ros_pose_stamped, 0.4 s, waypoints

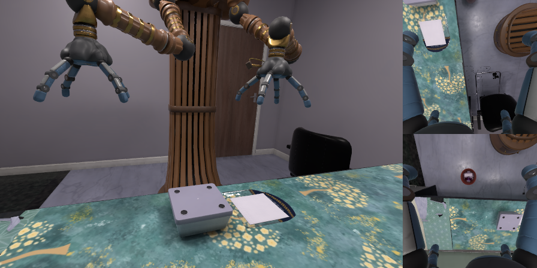R 646 -532 313, 1 0 -100, 68 73 1, 195, tips 0 -137 159, 138 0 162, 0 138 162, -138 0 162. L 672 115 310, 2 -4 -100, -77 -63 1, 195, tips 0 137 159, 137 0 162, 0 -137 162, -137 0 162. Camera 1316 -380 365, -92 30 -24, 30 95 4
right_pose: {position: {x: 0.6456, y: -0.5318, z: 0.3131}, orientation: {x: 0.366, y: 0.931, z: 0.002, w: 0.003}}
right_gripper: {position: 0.1954}
right_thumb: {thumb_x: 0.0000, thumb_y: -0.1370, thumb_z: 0.1591}
right_index: {index_x: 0.1379, index_y: 0.0000, index_z: 0.1621}
right_middle: {middle_x: 0.0000, middle_y: 0.1379, middle_z: 0.1621}
right_ring: {ring_x: -0.1379, ring_y: 0.0000, ring_z: 0.1621}
left_pose: {position: {x: 0.6718, y: 0.1152, z: 0.3101}, orientation: {x: 0.903, y: -0.428, z: 0.015, w: 0.013}}
left_gripper: {position: 0.1954}
left_thumb: {thumb_x: 0.0000, thumb_y: 0.1369, thumb_z: 0.1594}
left_index: {index_x: 0.1372, index_y: 0.0000, index_z: 0.1624}
left_middle: {middle_x: 0.0000, middle_y: -0.1372, middle_z: 0.1624}
left_ring: {ring_x: -0.1372, ring_y: 0.0000, ring_z: 0.1624}

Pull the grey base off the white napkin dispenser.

right_pose: {position: {x: 0.6524, y: -0.5220, z: 0.3159}, orientation: {x: 0.321, y: 0.947, z: -0.022, w: 0.016}}
right_thumb: {thumb_x: 0.0000, thumb_y: -0.1310, thumb_z: 0.1631}
right_index: {index_x: 0.1319, index_y: 0.0000, index_z: 0.1640}
right_middle: {middle_x: 0.0000, middle_y: 0.1319, middle_z: 0.1640}
right_ring: {ring_x: -0.1319, ring_y: 0.0000, ring_z: 0.1640}
left_pose: {position: {x: 0.6762, y: 0.1080, z: 0.3123}, orientation: {x: 0.906, y: -0.420, z: 0.030, w: 0.040}}
left_thumb: {thumb_x: 0.0000, thumb_y: 0.1242, thumb_z: 0.1693}
left_index: {index_x: 0.1249, index_y: 0.0000, index_z: 0.1688}
left_middle: {middle_x: 0.0000, middle_y: -0.1249, middle_z: 0.1688}
left_ring: {ring_x: -0.1249, ring_y: 0.0000, ring_z: 0.1688}
